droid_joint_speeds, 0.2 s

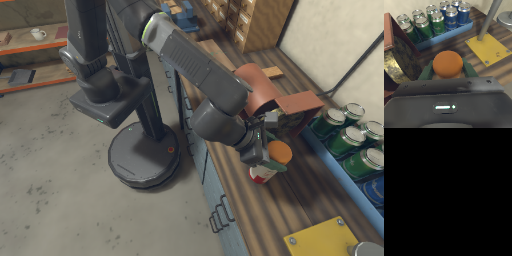R joints -83 48 63 57 28 109, 101 750 158, -30 77 -56, 93 36 0, 65. Torso joints 483. Camera 388 650 580, -50 -28 -82, -48 88 -1

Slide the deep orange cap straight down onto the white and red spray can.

[0.00, 0.02, 0.00, 0.03, -0.01, -0.04, 0.47, 0.000]
